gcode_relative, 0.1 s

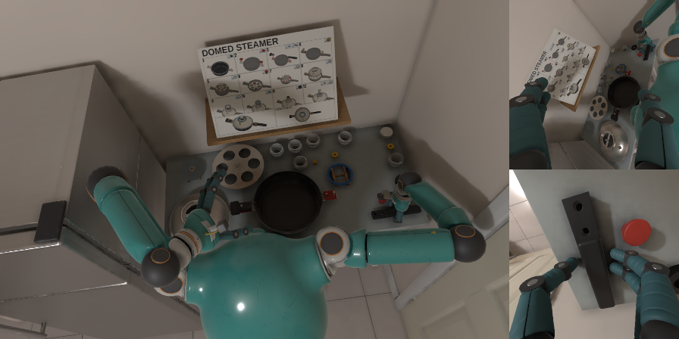R 253 -529 867, 0 0 -100, 98 -20 0, 46, tips 0 -32 146, 12 31 146, -12 31 147. L 103 10 1434, 70 -55 -45, -67 -29 -68, 126, tips 0 75 145, 12 -74 147, -12 -74 147. Base. Camera -279 -93 2178, 53 5 -85, -11 -99 -12

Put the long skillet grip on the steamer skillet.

T1 G91 G1 X0.0 Y0.0 Z0.0 A0.0 B0.0 C0.0 S38.9
T1 M100 (thumb) 0.0 2.6 0.0
T1 M100 (index) 0.0 -2.0 0.0
T1 M100 (middle) 0.0 -2.6 0.0
